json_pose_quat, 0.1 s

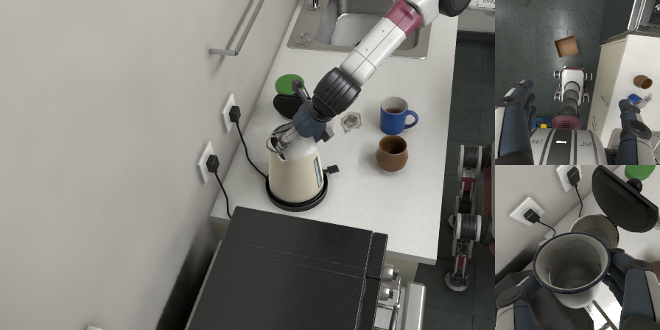R 491 -712 284, -19 -44 -88, -78 61 -13, 74, tips 0 -51 145, 23 38 146, 0 40 147, -23 41 147. L 388 -39 484, 0 0 -100, 0 -100 0, 126, tips 0 76 145, 23 -74 147, 0 -74 147, -23 -74 147. Camera 1272 -479 1172, -58 -28 -76, -28 95 -13
{"right": {"position": [0.491, -0.712, 0.284], "rotation": [0.185, 0.413, -0.877, 0.163], "gripper": 0.074, "thumb": [0.000, -0.051, 0.145], "index": [0.023, 0.038, 0.146], "middle": [0.000, 0.040, 0.147], "ring": [-0.023, 0.041, 0.147]}, "left": {"position": [0.388, -0.039, 0.484], "rotation": [0.000, 1.000, 0.000, 0.000], "gripper": 0.126, "thumb": [0.000, 0.076, 0.145], "index": [0.023, -0.074, 0.147], "middle": [0.000, -0.074, 0.147], "ring": [-0.023, -0.074, 0.147]}}

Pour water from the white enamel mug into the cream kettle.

{"right": {"position": [0.490, -0.713, 0.285], "rotation": [0.113, 0.413, -0.893, 0.139], "gripper": 0.059, "thumb": [0.000, -0.021, 0.141], "index": [0.023, 0.023, 0.144], "middle": [0.000, 0.023, 0.144], "ring": [-0.023, 0.023, 0.144]}}
